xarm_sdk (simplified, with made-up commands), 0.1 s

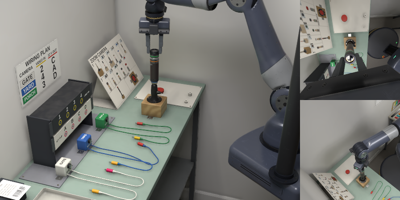R 563 180 267, 0 0 -100, -66 -75 0, 34. Camera -671 1115 912, 70 -52 -49, -60 -80 0
arm.set_servo_cartesian([562.9, 180.1, 267.0, -179.8, 0.0, -41.6])
arm.set_gripper_position(262)

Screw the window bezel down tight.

arm.set_servo_cartesian([562.8, 180.3, 267.2, -179.8, 0.0, -43.1])
arm.set_gripper_position(224)
